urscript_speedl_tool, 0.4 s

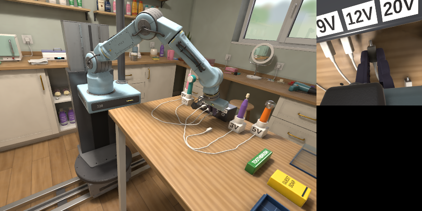R 291 322 667, 31 92 23, 58 1 -82, 11. Base. Camera 366, 3 42 90, 100 -8 0

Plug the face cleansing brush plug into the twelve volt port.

speedl(in_tool([0.034, 0.000, 0.012, 0.02, 0.03, -0.04]), a=5)
rq_move(255)
set_base([0.000, 0.000, 0.000])
